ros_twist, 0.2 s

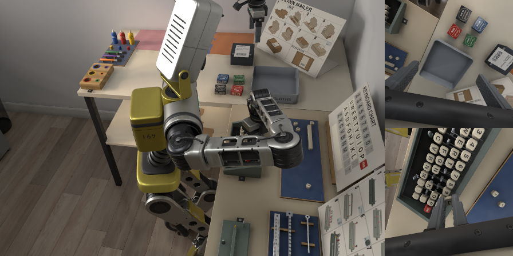R 322 -33 95, 1 0 -100, 91 41 0, 14. L 388 392 316, 0 0 -100, 0 100 0, 110. Base. Camera 73 -932 1051, 1 73 -69, 99 -7 -7

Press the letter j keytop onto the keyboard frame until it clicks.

right_twist: {linear: {x: -0.093, y: 0.058, z: -0.015}, angular: {x: 0.02, y: 0.03, z: 1.79}}
right_gripper: {position: 0.000}
left_twist: {linear: {x: 0.000, y: 0.000, z: 0.000}, angular: {x: 0.00, y: 0.00, z: 0.00}}
left_gripper: {position: 0.110}
cmd_vel: {linear: {x: 0.000, y: 0.000}, angular: {z: 0.00}}
